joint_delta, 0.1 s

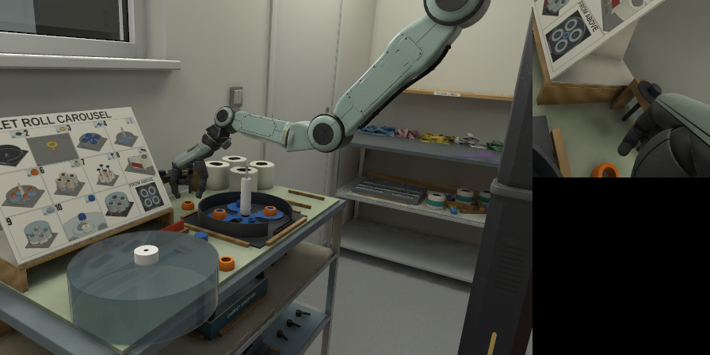R joints -1 34 61 26 -68 -46, 755 112 933, 0 0 -100, 73 69 0, 26, tips 20 25 148, 20 88 150, 8 52 89, -14 49 79. Torso joints 773. Base. Camera -119 988 1342, 53 -80 -27, -82 -56 5

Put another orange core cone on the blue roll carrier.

R500500492501509496501t500500500i500499500m500500500r500500499 B500500500
